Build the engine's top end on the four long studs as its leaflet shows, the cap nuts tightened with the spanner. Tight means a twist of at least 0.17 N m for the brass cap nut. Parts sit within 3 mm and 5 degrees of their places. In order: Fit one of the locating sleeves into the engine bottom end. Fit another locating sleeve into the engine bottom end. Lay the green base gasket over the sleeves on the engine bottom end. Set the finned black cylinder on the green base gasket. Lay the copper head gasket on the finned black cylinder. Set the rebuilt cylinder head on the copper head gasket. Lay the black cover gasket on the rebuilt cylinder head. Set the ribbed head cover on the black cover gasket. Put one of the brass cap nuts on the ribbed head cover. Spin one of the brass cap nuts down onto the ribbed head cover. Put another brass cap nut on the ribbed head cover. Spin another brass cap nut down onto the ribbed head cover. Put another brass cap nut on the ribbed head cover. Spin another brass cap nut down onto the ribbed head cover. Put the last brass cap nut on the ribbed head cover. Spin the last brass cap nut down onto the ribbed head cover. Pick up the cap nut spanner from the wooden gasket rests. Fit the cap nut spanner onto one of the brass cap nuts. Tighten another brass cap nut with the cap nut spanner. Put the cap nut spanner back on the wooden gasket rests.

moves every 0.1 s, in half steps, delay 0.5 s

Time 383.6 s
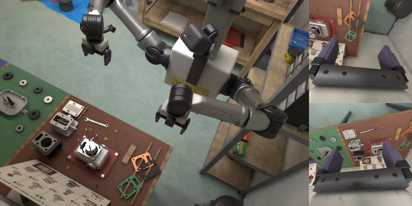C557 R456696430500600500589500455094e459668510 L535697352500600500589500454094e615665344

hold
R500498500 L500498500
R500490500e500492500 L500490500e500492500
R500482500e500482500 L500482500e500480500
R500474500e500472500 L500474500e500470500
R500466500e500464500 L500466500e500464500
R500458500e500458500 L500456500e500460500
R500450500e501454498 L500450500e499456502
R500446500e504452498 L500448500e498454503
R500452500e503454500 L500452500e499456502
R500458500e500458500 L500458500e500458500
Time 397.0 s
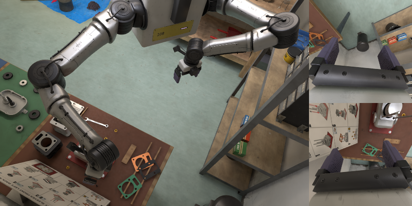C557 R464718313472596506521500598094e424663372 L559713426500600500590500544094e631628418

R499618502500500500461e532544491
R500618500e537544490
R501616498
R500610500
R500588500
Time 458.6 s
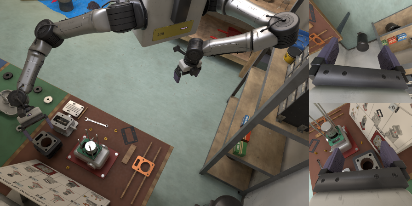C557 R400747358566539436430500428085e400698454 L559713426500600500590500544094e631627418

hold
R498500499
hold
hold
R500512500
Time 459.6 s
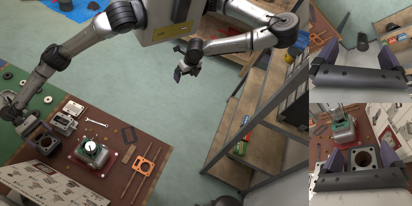C557 R398760359580531449447500415085e407709438 L559713426500600500590500544094e631627418

R500504500502500501500
hold
R500504503
R500504503502502501460
R500504503502500501460
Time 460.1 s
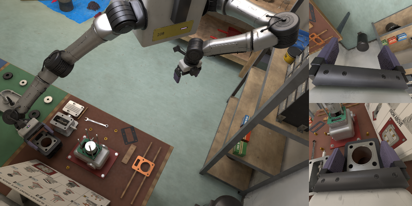C557 R398767358581530449447500415085e411712432 L559713426500600500590500544094e631627418

R500504503500500500460
hold
R502504501502500501460
R500504500502500501490
R500504500502500501490
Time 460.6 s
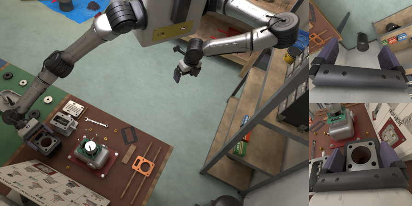C557 R398767358580531449446500416085e411713432 L559713426499600500590500544094e631628418

R500504500502502501490
hold
hold
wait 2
R500486500
R500468500
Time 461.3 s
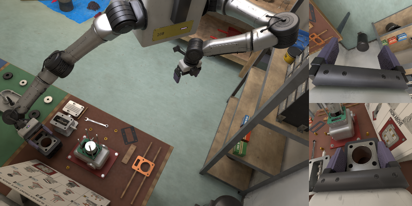C557 R398767359581530449447500415074e411713432 L559713426500600500590500544094e631628418

R500444500
R493420492
R490400490
R492396494
R497400498497498498500
R501404496
R508404493
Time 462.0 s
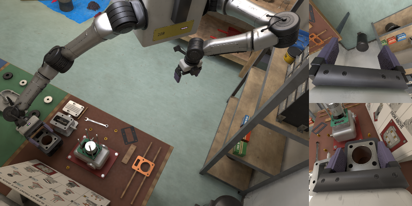C557 R398760359580533449446501416074e408710440 L560713427500600500590500544094e631627418

R513406492
R522412494
R532414494497498498500e493486520
R543420492497496498500e497490518
R551426488e495488514
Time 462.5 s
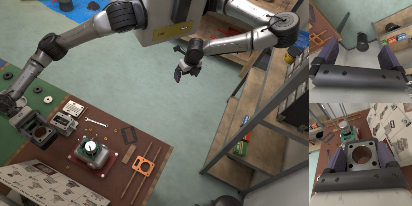C557 R399736359580532450447501415074e401701451 L560713427500600500590500544094e631627418

R558434489498496499500
R564440488498496499500
R570448487498496499500
R572456487498496499500
R572460487498496499500
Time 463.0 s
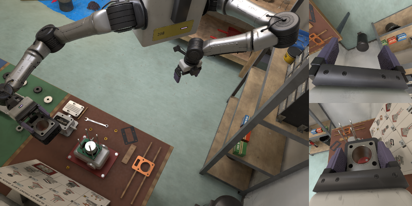C557 R410717357581532451448500415074e399696457 L560713427500600500590500544094e631627418

R575462486498496499500e498498486
R575462486498496499500
R575466486498496499500
R574482485498496499500
R567502487498496499500
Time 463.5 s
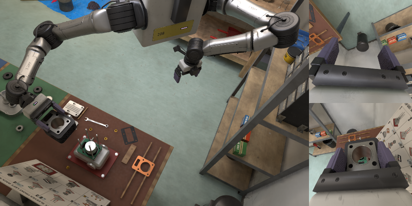C557 R429706354583532454451500413074e397693457 L560713427500600500590500544094e631627418

R542518491
R514526495e509520494
R495516496e508518499
Re504508501
hold
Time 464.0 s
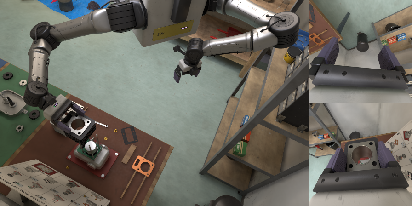C557 R450702351584531457454500411074e396691451 L559713427500600500590500544094e631627418

hold
hold
R497492498500500497500
hold
R495492496497500498500
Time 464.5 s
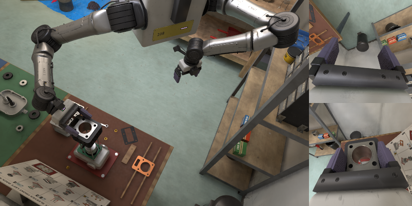C557 R452707351584532457455500411074e397694451 L559713427500600500590500544094e631627418

R495502496
R497518498
R498534499
R498548499
R497558498
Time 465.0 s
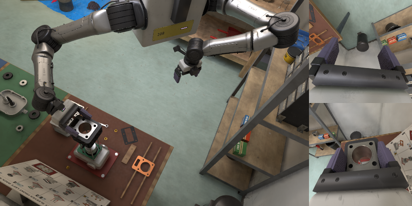C557 R452707351585531457455500411074e397694451 L559713427500600500590500544094e631627418

R497564498
R497560498
R496548499e518528499
R496534499e516524499
R497518498e511516498
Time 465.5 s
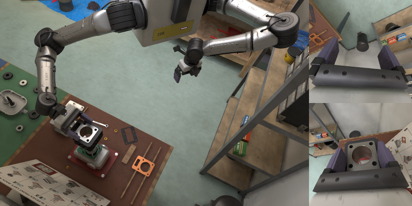C557 R452719351585531457455499411074e400699451 L559713427500600500590500544094e631627418

R497514498
R497516498
R497526498e526534502
R497534498e540552503
R498536499e543550502
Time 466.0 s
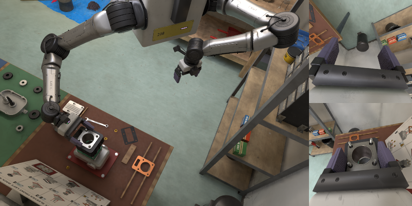C557 R452734351585531457455500411074e404706450 L559713427500600500590500544094e631628418

R498528499e536538502
R497520498e528528499
R498516499e521522498
R498508499e514514498
Re506506499
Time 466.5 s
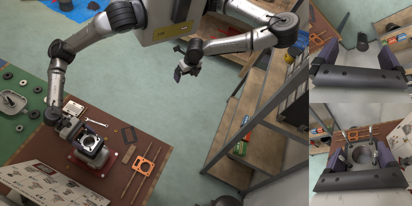C557 R452743350585531457455500411074e412715451 L560713427500600500590500544094e631628418

hold
hold
R498498499500498500512
hold
hold
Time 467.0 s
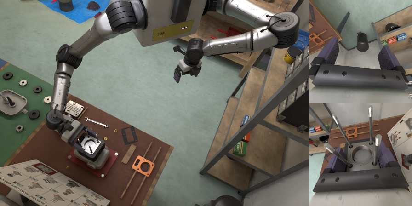C557 R452749350585531457455500411074e417720451 L559713426500600500590500544094e631627418

hold
hold
hold
R490494507e488490506
R473474512e465464514
R465448517e444438515
